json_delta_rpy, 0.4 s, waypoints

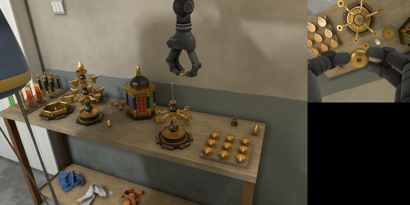R 727 -224 286, 0 0 -100, 17 98 0, 28, tips 0 -27 158, 15 23 160, -15 23 160. Camera -69 -799 643, 65 62 -44, 67 -74 -6

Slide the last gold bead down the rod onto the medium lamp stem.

{"arm": {"position": {"x": -61.6, "y": 8.1, "z": -2.8}, "rotation": {"roll": 0.8, "pitch": 0.8, "yaw": 0.0}, "grip": 0.08, "thumb": {"thumb_x": 0.0, "thumb_y": 4.1, "thumb_z": -1.6}, "index": {"index_x": 0.0, "index_y": -4.5, "index_z": -1.5}, "middle": {"middle_x": 0.0, "middle_y": -3.6, "middle_z": -1.2}}}
